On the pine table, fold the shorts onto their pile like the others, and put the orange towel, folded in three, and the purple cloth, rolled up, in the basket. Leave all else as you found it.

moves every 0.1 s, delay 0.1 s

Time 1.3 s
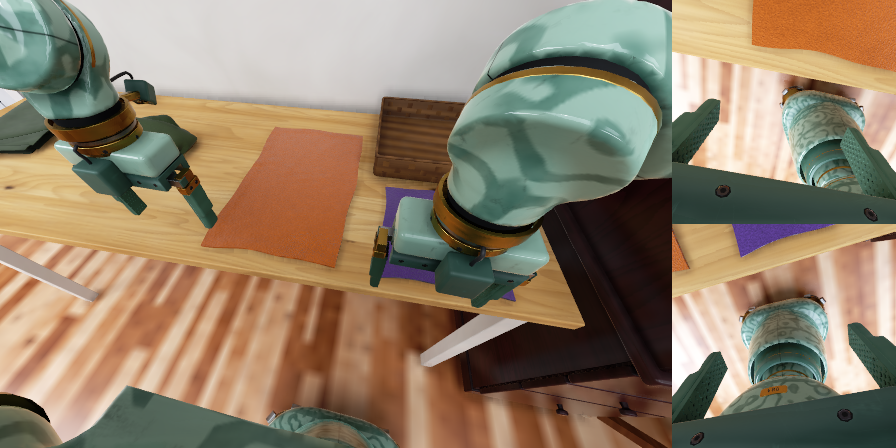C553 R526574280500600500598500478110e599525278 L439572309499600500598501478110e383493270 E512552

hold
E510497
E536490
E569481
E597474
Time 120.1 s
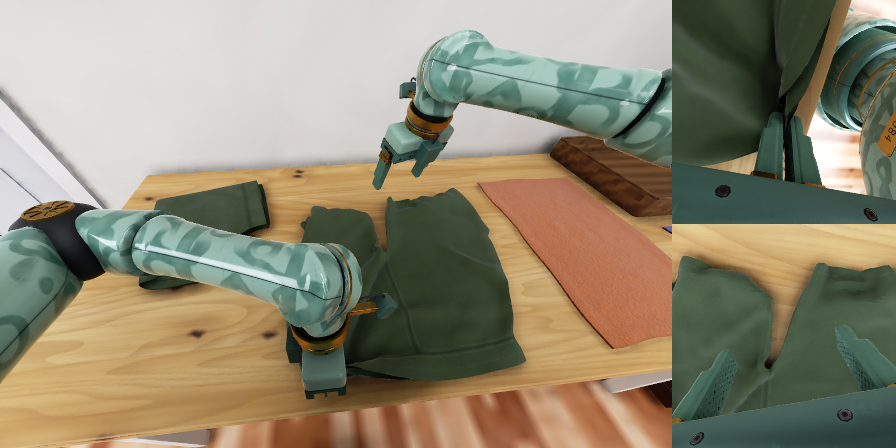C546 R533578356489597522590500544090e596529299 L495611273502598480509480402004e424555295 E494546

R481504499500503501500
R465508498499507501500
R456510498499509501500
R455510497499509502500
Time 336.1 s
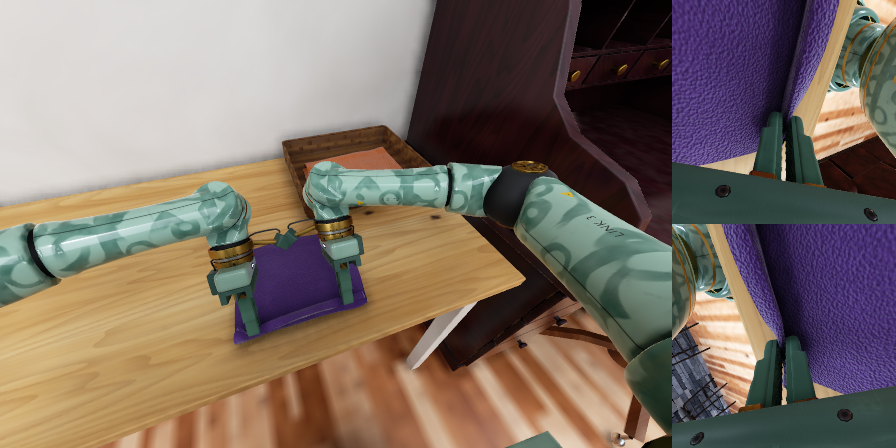C546 R506613305517581444476559577006e565557317 L462612291518580444524441423006e400554276 E486546

R499500504506500502510 L499500504506500503510
R498499507511500504519 L498500507512500504519
R498498508514500504500 L498499509515500505500
R497499508515500504508e509502498 L497499508515500505508
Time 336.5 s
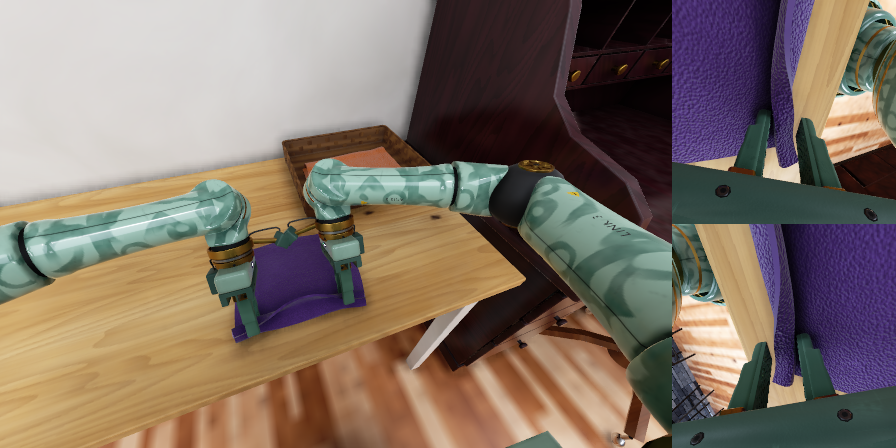C546 R505613307515587453474550583025e567556316 L462612293515587452526450417025e399553276 E486546

R497499509514500505500 L497499509515500504500
R498499509514500505504 L497499509515500504504
R498500508513500504500 L498499508513499504500
R497500507511500504503 L498499507511500503503
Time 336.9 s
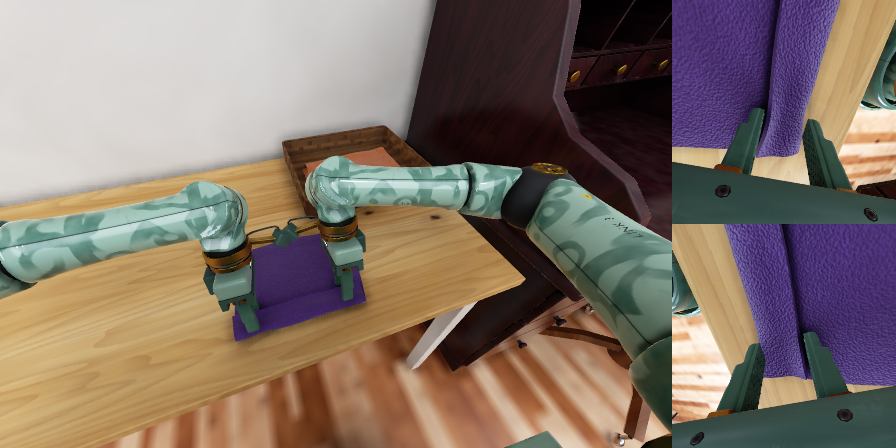C546 R504613311509596472471529591037e571557316 L461613297509596472528470409037e396551274 E486546

R497500507510500503500 L498500507511500503500
R498500507510500503500 L498500507510500503500
L498500504506500502500
R500499501502500501500
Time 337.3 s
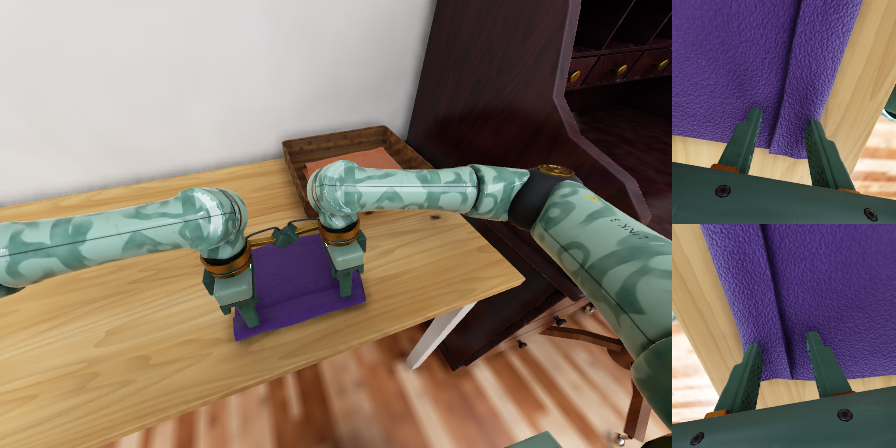C546 R503613314505599486470515594040e573557315 L460613301505599486530485406040e395550274 E486546

hold
hold
R501498496503500501500 L501497497503500501500
R502496494505500502500 L502496495505500502500
R503495492506500502500 L502495493506500502500
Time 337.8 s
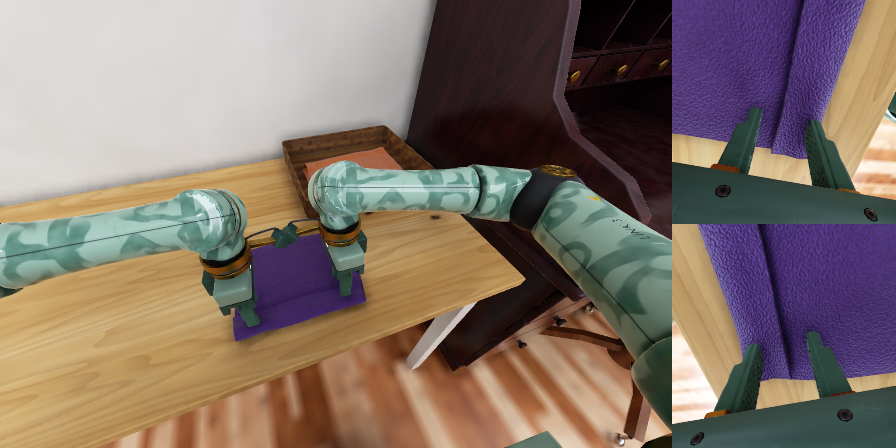C546 R503613314504599488470513594040e574557315 L460612300504599488530487405040e395550273 E486546

R503495492506500502500 L502495494506500502500
R502496492506500502500 L502495494506500502500
R502496493506501502500 L502496493506500501500
R503499492505501502500 L502498493506500501500
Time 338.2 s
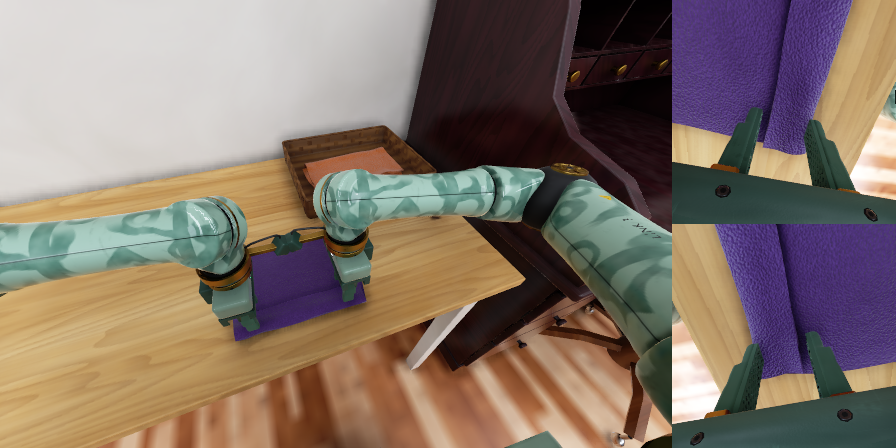C546 R504611311501600497469503595040e577556315 L460611298501600497530497405040e394548273 E486546

R503501491505500501500 L502501492505500502500
R503503491505499501500 L503503492505500502500
R502503492505500501500 L503503492505500501500
R502505495503500501500 L502504494503500501500
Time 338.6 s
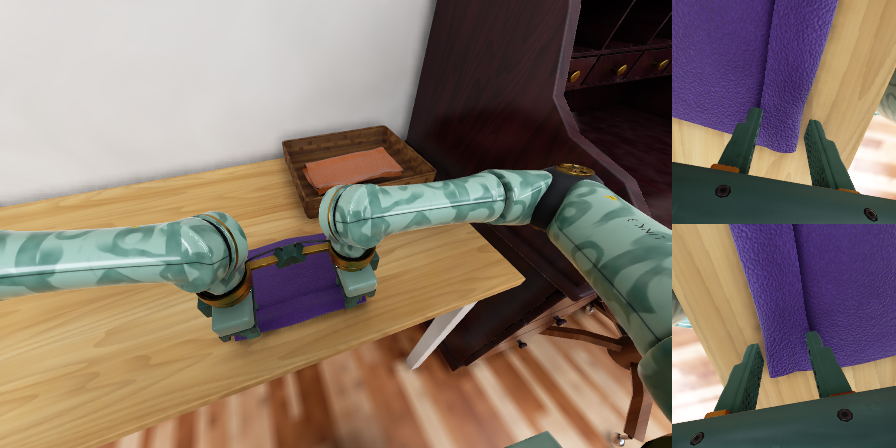C546 R505611308498600505470495595040e578557314 L461611295499600505530505405040e394548273 E486546

R501506498 L500506497
R501507499501500500500 L500507499501500501500
R500507499 L500507500
R500506499501500501500 L501506499501500500500
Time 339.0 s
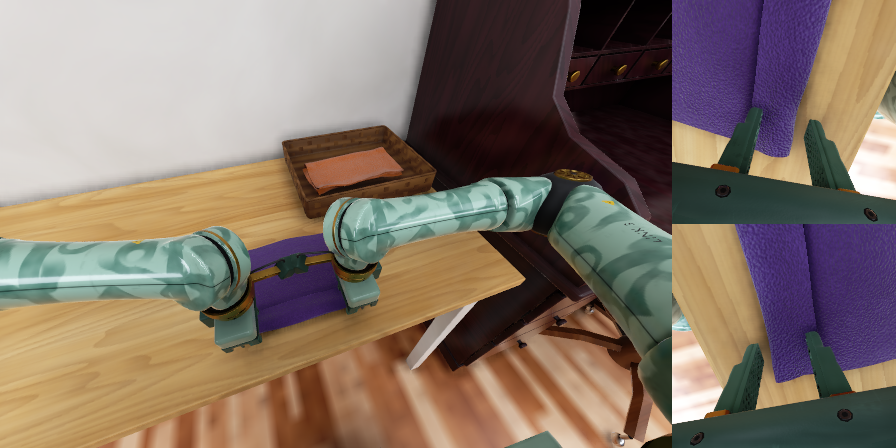C546 R505614307498600508470491595040e579558314 L462613293497600508530509405040e394549273 E486546

R500506500 L501506499
hold
hold
R500500499 L500500500
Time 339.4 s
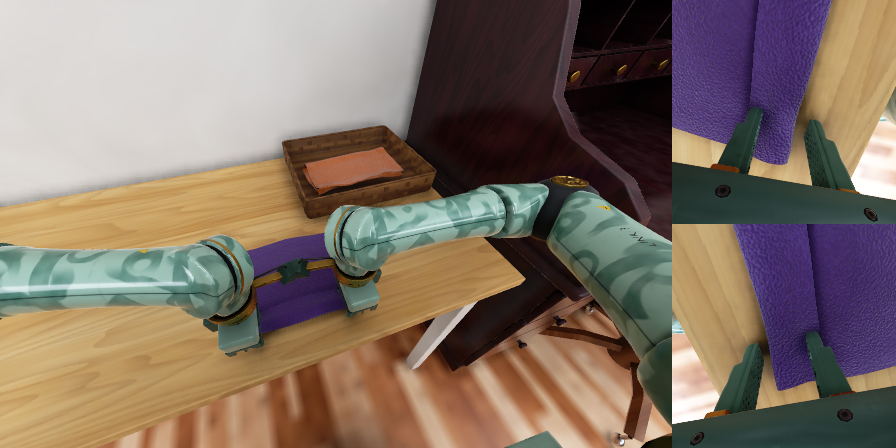C546 R505616307497600509470490595040e579560313 L462616293497600509530510405040e394551273 E486546

hold
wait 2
R500501501501500500494 L499500501501500500494
R499501502502500500488 L499500502502500501488
R499501503502500500500 L499500503502500501500
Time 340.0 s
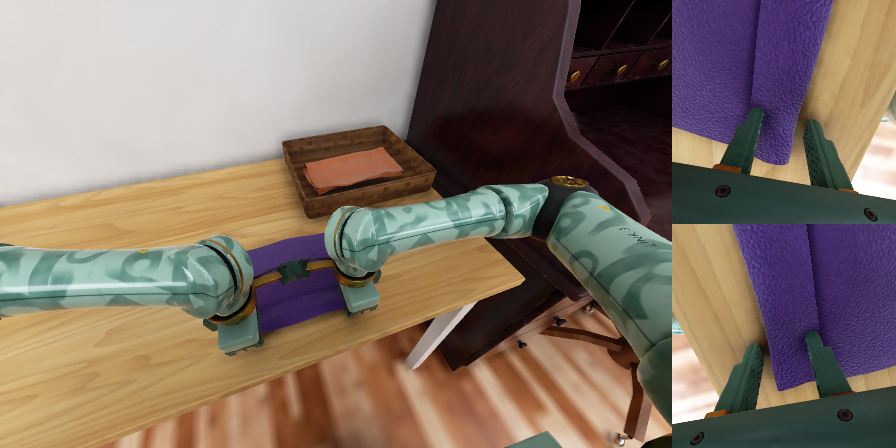C546 R505616307497599510470489595040e579561313 L462616294497599510530511405028e394551273 E486546

R499500504502500501482 L499500503502500501490
R499500504503500501500 L499500504503500501500
R499500504504500501476 L499500503504500501496
R499500503504500501500 L499500503504500501500
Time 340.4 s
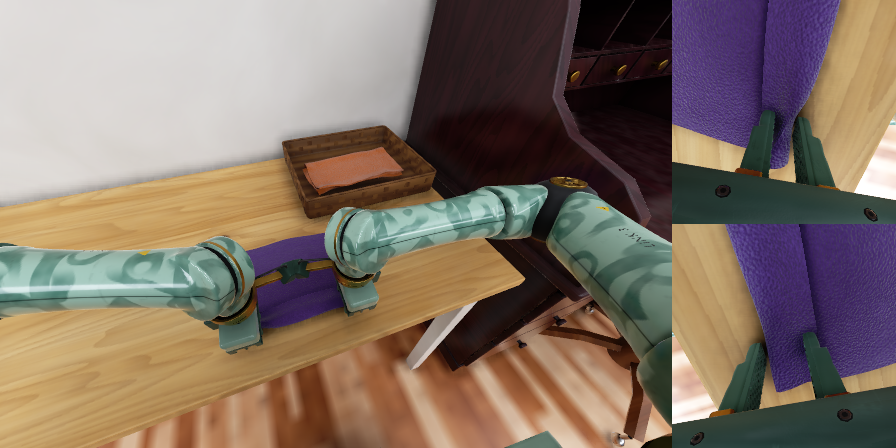C546 R505616308496599514470485594020e579561313 L461616295495599514529515406015e394551273 E486546

R499501503504500502492 L499500503505500501492
R499500504505500502500 L499500504505500501492
R499501504505500502495 L499501504505500501500
R499501504504500501495 L499501503504499501500
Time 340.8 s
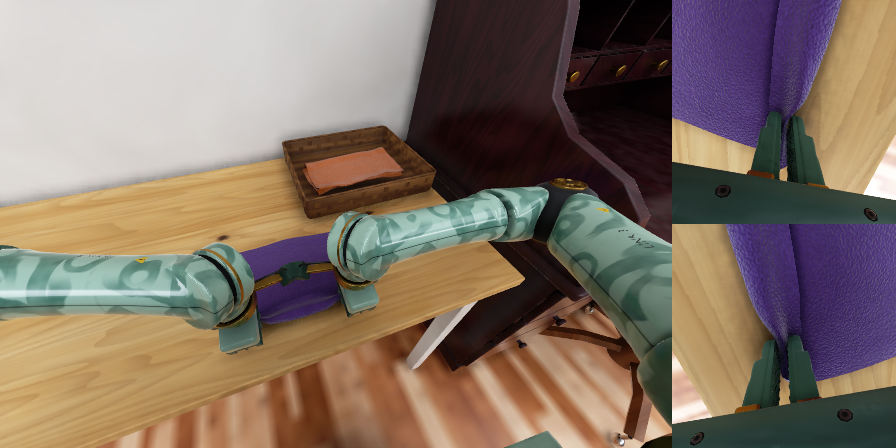C546 R504616310493598521470478593006e579561313 L461615297494598521529522407007e394551273 E486546

hold
R500501501501500500500 L500501501
hold
hold
hold
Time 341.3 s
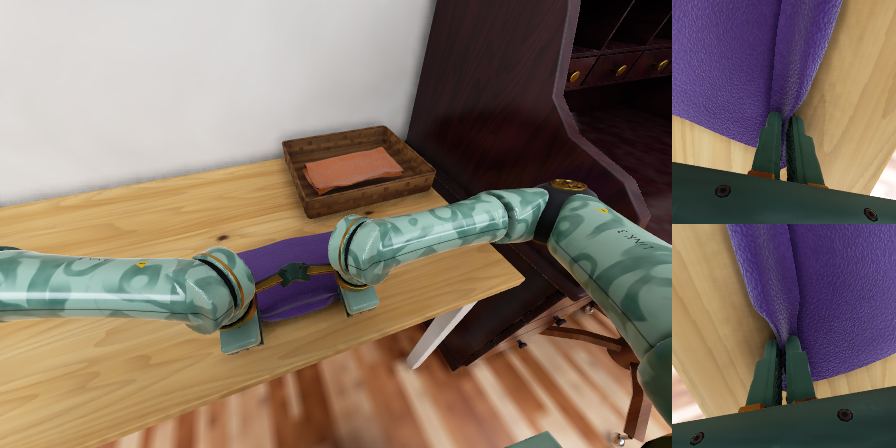C546 R504616310492597523471476592006e580562313 L461615297493597524530525408007e395551273 E486546

R500498501497500499500 L499498500497500500500
R500495501494500498500 L499495500494500499500
R500493500493500498500 L500493500493500498500
R500492499493500498500 L501492499493500497500
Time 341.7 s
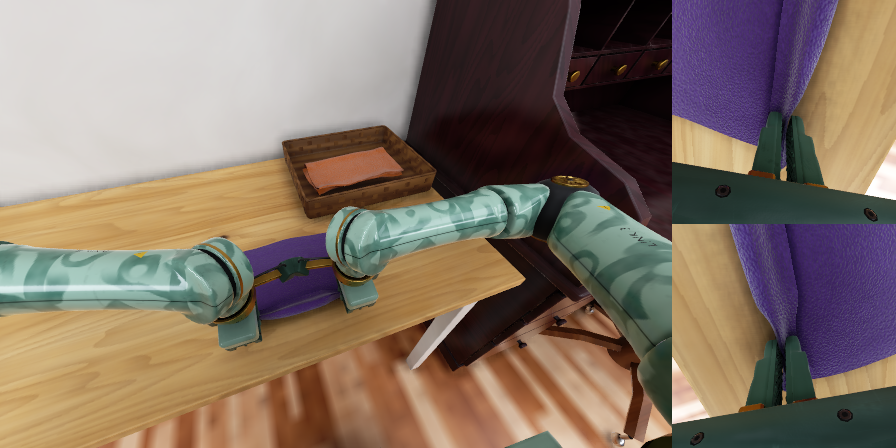C546 R504615310494598518470481594005e579560313 L460614297494598518530519407007e394549273 E486546

R501491499493500497500 L500492498492500498500
R500492500492500497500 L500493499492500498500
R499495501489500496500 L500495501489501497500
R499497502486500495500 L499498503485500496500
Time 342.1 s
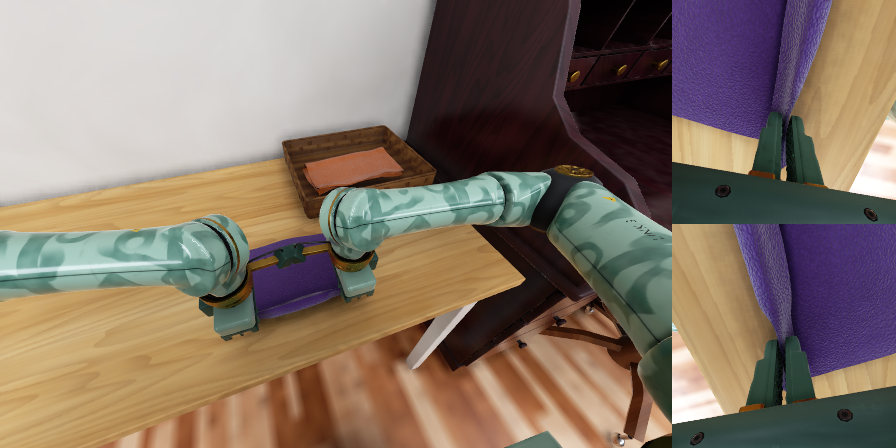C546 R504612310498600506470493595005e578557314 L461611297498600507530507405006e394547273 E486546

R499498503484500495500 L498499504484500495500
R499499503483500495500 L499499504484500494500
R499499503483500495500e487501502 L499498503484500495500
R498499503484500495500 L499499503483500495500
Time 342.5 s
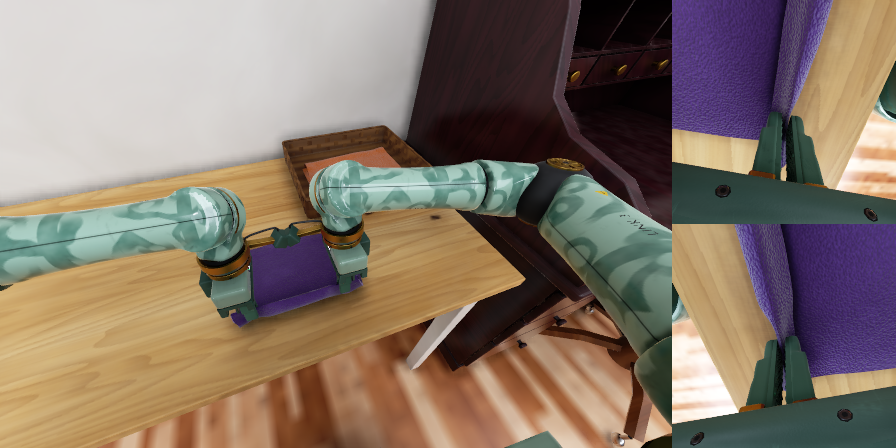C546 R504611312505598483471518594005e574555316 L460610299506598483530482406006e394548273 E486546

R498500504485500495500 L499501504484500495500
R498502505486500495500 L499503504486500495500
R498503505486500496500 L498503504486500496500
R499503505486500496500 L498503504486500496500
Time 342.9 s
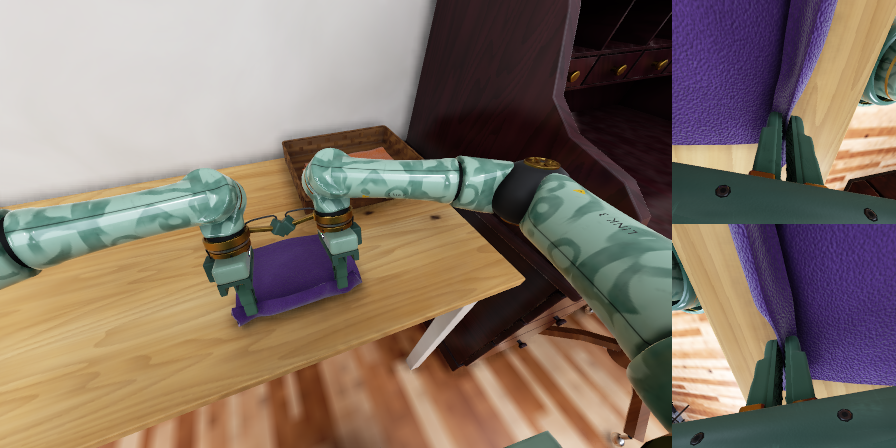C546 R503612314512592462473540587005e568555316 L460611301513592462528460413006e398549276 E486546

R499503505486499495500 L499503505486500496500
R498502504487499496500 L499503505487501496500
R499502502492500497500 L499502503492500497500
R500501501
